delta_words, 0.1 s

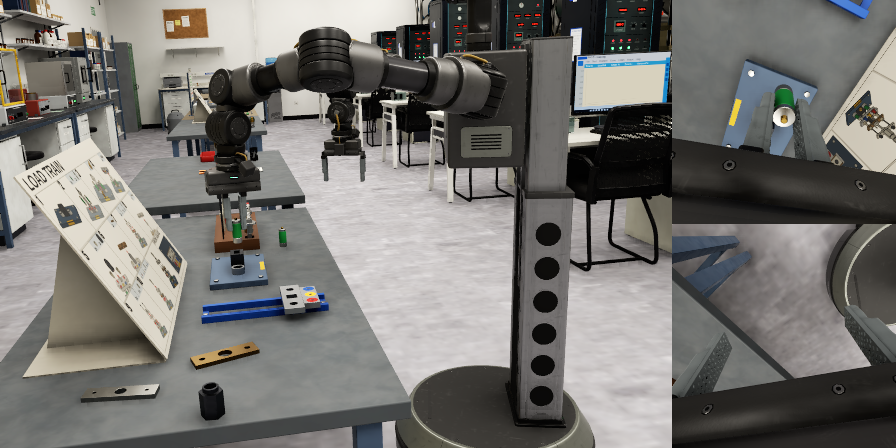R 10 362 1963, 0 100 -1, 96 0 -29, 110. L -231 332 1300, 0 100 -1, -95 -1 -32, 19. Base. Camera 1242, -1 25 97, 100 5 0

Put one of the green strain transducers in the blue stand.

R right 0 L left 9 up 35 away 45 cw 2 close 19 B500500500
